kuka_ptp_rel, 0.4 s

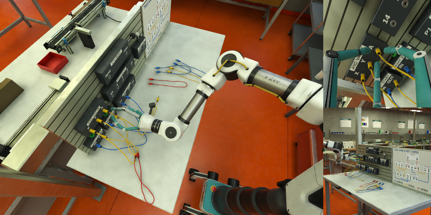R joints 77 36 -117 96 -19 -71 -58, 778 -131 231, 99 -8 -15, -14 2 -99, 35, tips 0 -24 199, 21 12 199, -20 12 199. Torso joints 476. Base. Camera 471 135 899, 14 -47 -87, -95 -32 2

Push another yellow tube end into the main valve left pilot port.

PTP_REL {A1 -5.36, A2 -2.35, A3 6.43, A4 3.45, A5 13.95, A6 -18.25, A7 2.18}
GRIP(35.1)
